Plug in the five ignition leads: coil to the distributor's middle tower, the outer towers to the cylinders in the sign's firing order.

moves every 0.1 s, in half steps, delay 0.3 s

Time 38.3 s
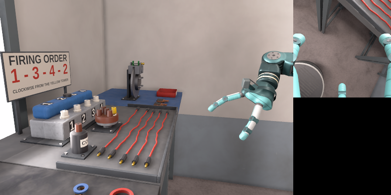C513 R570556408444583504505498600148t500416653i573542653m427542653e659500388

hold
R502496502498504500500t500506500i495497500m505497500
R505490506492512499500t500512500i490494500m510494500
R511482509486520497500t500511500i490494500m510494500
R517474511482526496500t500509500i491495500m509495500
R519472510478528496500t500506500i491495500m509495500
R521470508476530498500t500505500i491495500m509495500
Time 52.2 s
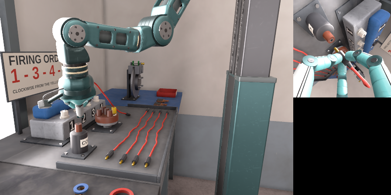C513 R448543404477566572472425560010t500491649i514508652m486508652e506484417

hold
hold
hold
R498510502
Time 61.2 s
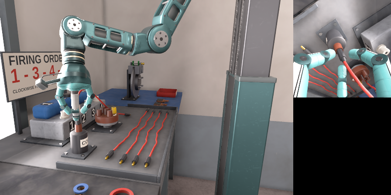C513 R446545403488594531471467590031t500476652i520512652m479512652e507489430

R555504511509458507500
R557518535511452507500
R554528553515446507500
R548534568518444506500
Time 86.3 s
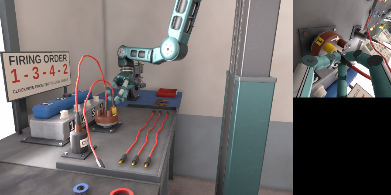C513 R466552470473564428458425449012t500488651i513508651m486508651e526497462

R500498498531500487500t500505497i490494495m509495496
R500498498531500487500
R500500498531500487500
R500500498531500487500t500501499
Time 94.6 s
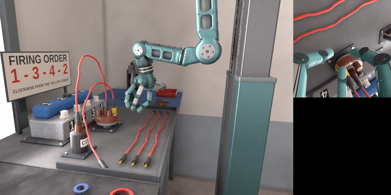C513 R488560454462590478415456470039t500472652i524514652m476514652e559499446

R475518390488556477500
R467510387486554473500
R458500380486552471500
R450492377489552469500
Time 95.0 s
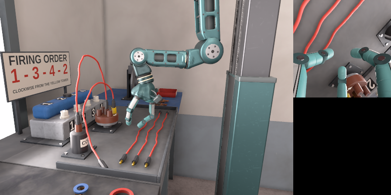C513 R487566432467594488406468511039t500472652i524514652m476514652e554499451

R448488381491552467500
R447488391491550465500
R447488413491550465500
R449486435489548465500
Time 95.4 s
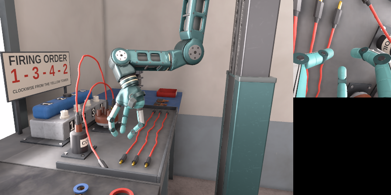C513 R479566407484598492413490548039t500472652i524514652m476514652e533499445

R451486462487542467500
R456488478486534473500
R467498489488524481500
R481506492491514489500
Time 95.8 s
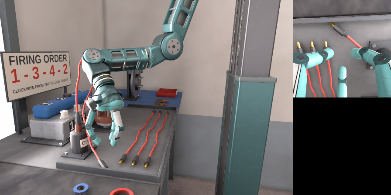C513 R469563393507599487435514574039t500472652i524514652m476514652e514494438

R492506495494508496500
hold
R500502500
hold
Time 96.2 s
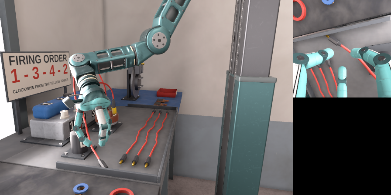C513 R465564391515597480447525581039t500472652i524514652m476514652e506491437

hold
hold
R512520481502504500500
R521540464502510500500
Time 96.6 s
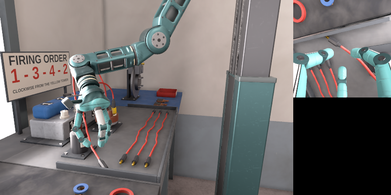C513 R465564391515597479447525581039t500472652i524514652m476514652e506491437

R523546462
R516538471
R510528481
R505518488t500502500i498499500m502499500
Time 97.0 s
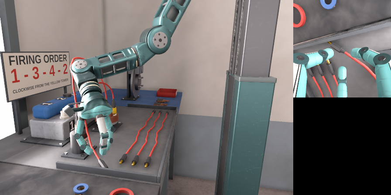C513 R468570385514597480451524583039t500472652i524514652m476514652e506490434

R502510496t500508500i493496500m507496500
Rt500511500i490494500m510494500
R500504502t500511500i490494500m510494500
R500508502t500504498i496497498m505497498
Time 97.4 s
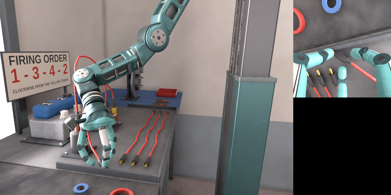C513 R470575382514597479451525583035t500474652i522513652m478513653e505489432

Rt500509496i491495495m509495495
R498512504t500513495i488493493m512493493
R498512504t500512496
hold
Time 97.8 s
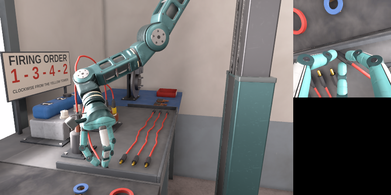C513 R470575382514597478451526583018t500480652i514508651m486508651e504488432

Rt500502499i492495496m509495495
Rt500503499i491495495m510494495
R502498502
R502488502
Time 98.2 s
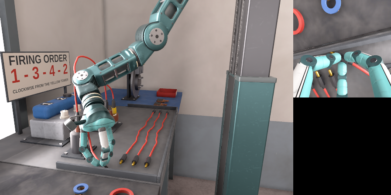C513 R469576382514597479451525583010t500489649i512507651m487507651e503488432

R500472500
R500462500
R500474500
R502490500
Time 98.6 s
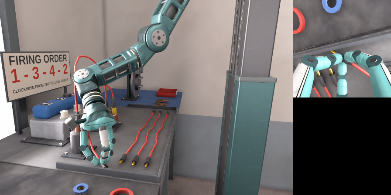C513 R470573383514597480451525583008t500491648i512507651m488507651e506490433

R500498500
hold
hold
hold
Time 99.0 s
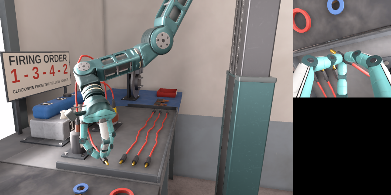C513 R470569383513597480451524583008t500492648i512507651m488507651e508491434

hold
R509488515501496508500
R519476532501492516500
R533480557502486522500
R542490576504482528500
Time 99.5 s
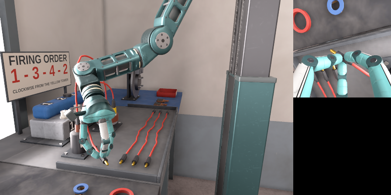C513 R470569383513597480450524583008t500492648i512507651m488507651e510492435

R543496590503478530500
R538498598503476530500
R532498601503476530500
R525500603503478530500
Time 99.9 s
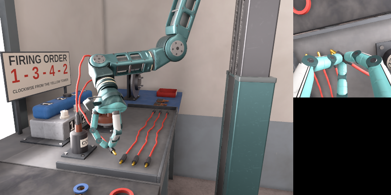C513 R476566396498598482438513577008t500492648i512507651m488507651e530499445

R519500606505478531500
R517500608506478529500
R513500607506478529500
R507502609506480529500
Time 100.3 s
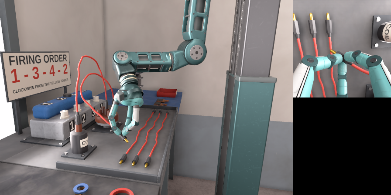C513 R482565417479596481425496566008t500492648i512507651m488507651e547500450

R503500609508480529500
R501498610508478529500
R499496610508476529500
R495494610510476529500
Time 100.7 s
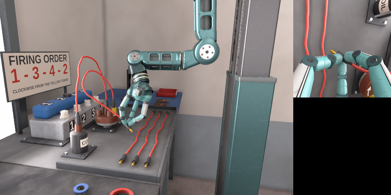C513 R484565440462590479418478553008t500492648i512507651m488507651e555499446

R489490605510474527500
R483486601508472525500
R472482596504472524500
R463478587502470522500
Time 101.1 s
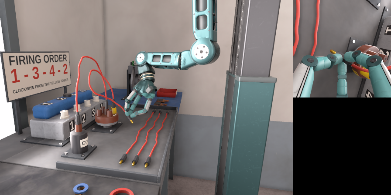C513 R483563462448582475417458537008t500492648i512507651m488507651e550500444

R450474574502470520500
R439470561498468520500
R426466548496468520500
R415464533494468518500
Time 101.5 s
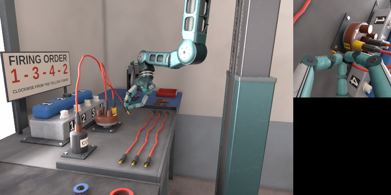C513 R477559481441572464420444518008t500492648i512507651m488507651e538500456

R404462514493468517500
R400460500493468515500
R403462482493470513500
R405466466495472512500
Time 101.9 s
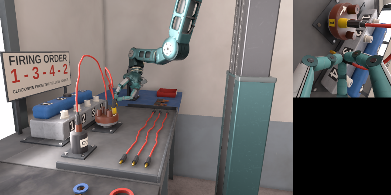C513 R461552489442563448426433502008t500492648i512507651m488507651e522494472

R412472448497472512500
R419478435501472514500
R430488422503472516500
R441494413504470518500
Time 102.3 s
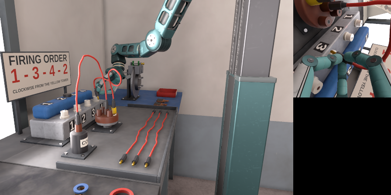C513 R440544484450554433434426490008t500492648i512507651m487507651e506485479

R458500406504472522500
R472500403504474524500t500501500i490494495m511494494
R488500401502474526500
R496498403500476528500
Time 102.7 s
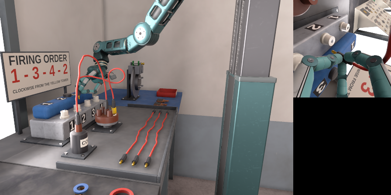C513 R427541466459550424447419475008t500492648i512507651m487507651e497482474

R500504426498484520500t500501500m512493494
R502508454499492510500i490494494
R500506480500496504500
Rt500501500i489494494
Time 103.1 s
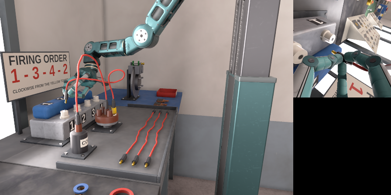C513 R424542446465543417469411467007t500493648i511506651m487507652e500487465

Rm513493493
hold
Rt500492504i502501501m501500500
hold
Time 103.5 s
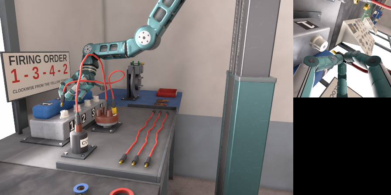C513 R424542442466542416473410466006t500494648i511506651m487508652e500487464

Ri502501502
Ri502501502
hold
hold
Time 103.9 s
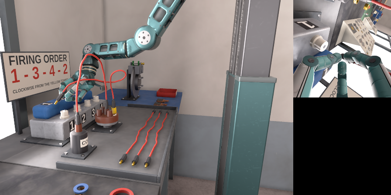C513 R425542442466542416473410466011t500487652i512507652m488507652e500487464

hold
Ri500500499
hold
hold
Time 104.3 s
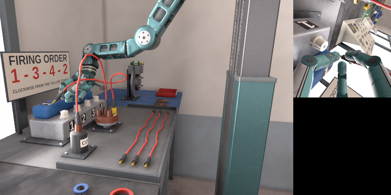C513 R424542442466542416472410466013t500486652i513508654m488507652e500487464

hold
hold
Ri499500500
hold
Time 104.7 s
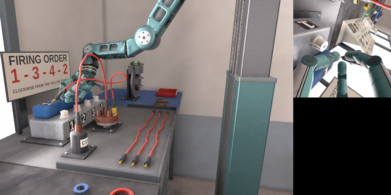C513 R424542442466542416472410466012t500486652i513508653m488507652e500487464

hold
hold
hold
hold
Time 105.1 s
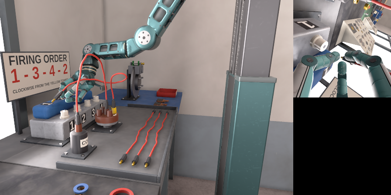C513 R425542442466542416472410466012t500486652i513507653m488507652e500487464

hold
hold
hold
hold
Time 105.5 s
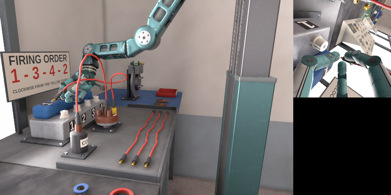C513 R425542442466542416472410466012t500486652i512507653m488507652e500487464

hold
hold
R501502506t500498501i502501500m498501501
R501504514t500492501i507504500m493504501
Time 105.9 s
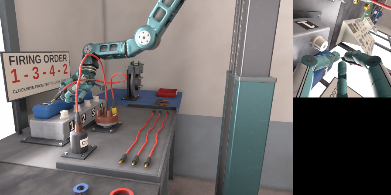C513 R424542442466542416472410466012t500486652i512507653m488507652e500487464

R500506524t500491500i510506499m492505500
R499504532i510506500
R501502540i508504500
R500500542
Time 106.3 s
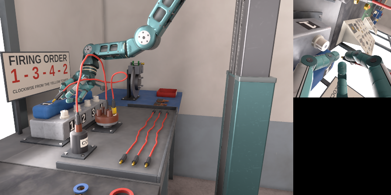C513 R425543444466542416472410466021t500481653i516509652m484509653e500486465

R500498542
R501498538i501500500
R501496532i499499500
R502496522i498499500
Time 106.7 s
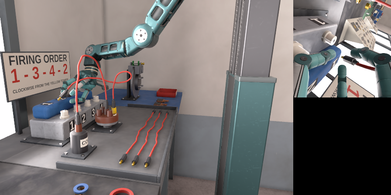C513 R425543452466542416472410466034t500477652i525514652m479512652e497484470

R501496512i497498500
hold
Ri497499500
hold
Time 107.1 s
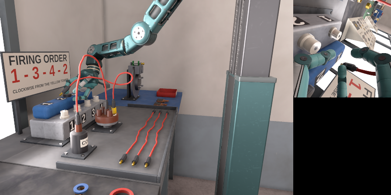C513 R425543458466542416473410466033t500477652i524514652m479512652e496482473

hold
hold
R503500512
R506498525i500500501
R507498541
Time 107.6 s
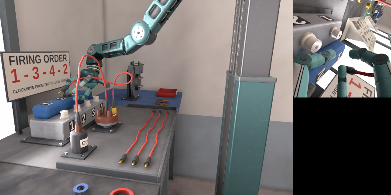C513 R425543458466542416472410466031t500477652i521512652m479512652e496482473

R510498551
R511496559
R511498563
R509498561
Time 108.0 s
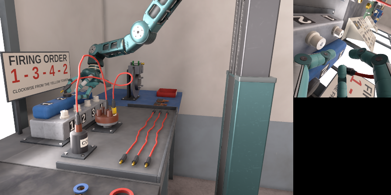C513 R426542464466542416472410466031t500477652i521512653m479512652e495480477

R509498557500500500500
R508498545e472440548
R507496531i500500499e472440542
R505498514e482460523
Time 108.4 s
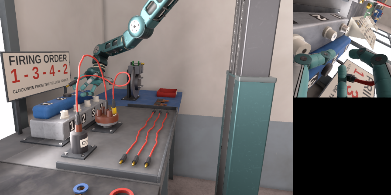C513 R428542477466542416473410466031t500477652i521512653m479512652e491471487

hold
R500500500
hold
hold
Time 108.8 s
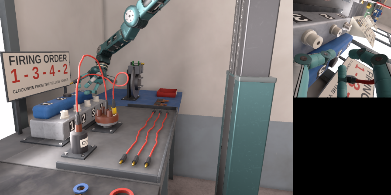C513 R429542483465542416473410466031t500477652i520512652m479512652e487463493

hold
hold
hold
R498500502506500499500e520538480
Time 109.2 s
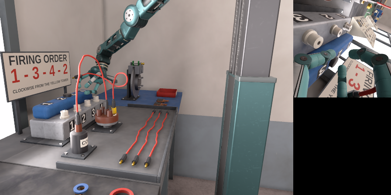C513 R429541483465542416473410466031t500477652i520512652m479512652e487463492

R500500504512500495500e535564463
R502500500517500493500
R502498502521500492500
R501498508527500488500
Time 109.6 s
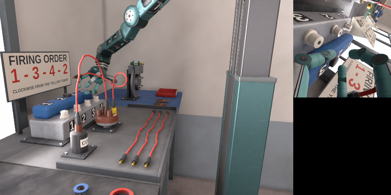C513 R429542483466545417472411463031t500477652i520512652m479512652e491470489

R501500514533500487500
R501502516535500487500
R502504518533500485500
R502502520533500485500
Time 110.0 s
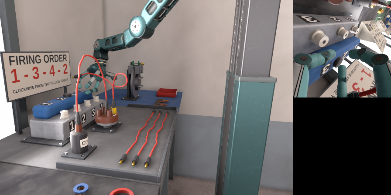C513 R430542485470561427466421449031t500477652i520512652m479512652e494477482

R502502520535500487500
R504504520533500487500
R504504520529500486500
R502502518525500490500
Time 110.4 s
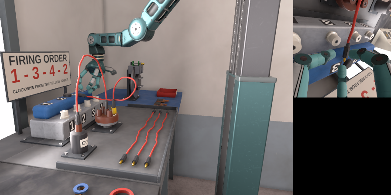C513 R430543489477580445458441431031t500477652i520512652m479512652e494479476

R501504514519500494500
R501504510512500495500
R501500506508500497500
hold
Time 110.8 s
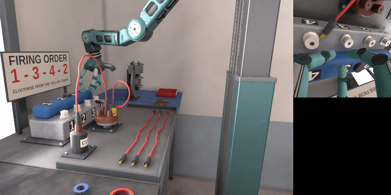C513 R431544494484591463454459421031t500477652i520512652m479512652e492479473

R500500500
hold
Rt500499500i501501500m499500500
R506492497502496500500t500498500m499501500
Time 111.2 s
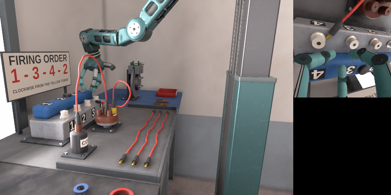C513 R432544495486593467453464419031t500477652i520512652m479512652e492479473

R519480494504490500500
R525474490512482501500
R525476490518472504500
R525480490526464504500
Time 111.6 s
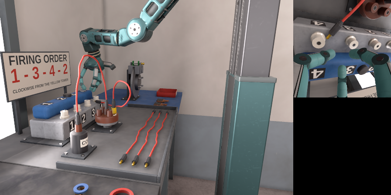C513 R433542495486594468456466417033t500475652i521512652m479512652e494480472

R525486490530458507500
R523490490531454509500
R525492492531454509500
R523492494531454509500
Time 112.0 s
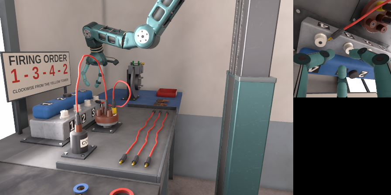C513 R438538493489598482479480404034t500475652i521512652m478513652e502488464

R523494494531454509500
R519498494529452509500
R517504493529452509500
R514510495529452509500
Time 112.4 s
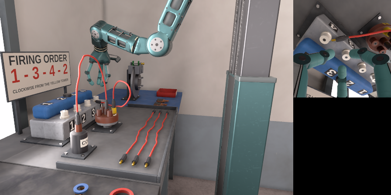C513 R443536492486599501514503401034t500475652i522512652m478513652e516495457

R514514495531454509500
R517518491533454509500
R519520486533456509500
R520520482529458510500
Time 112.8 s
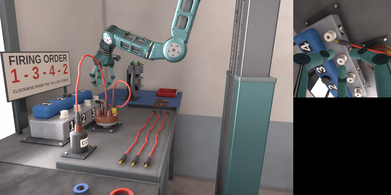C513 R446538492477596516546525415034t500475652i522512652m478513652e531499452

R520520482525464510500
R513526485519472510500
R505532492511482507500
R498524498
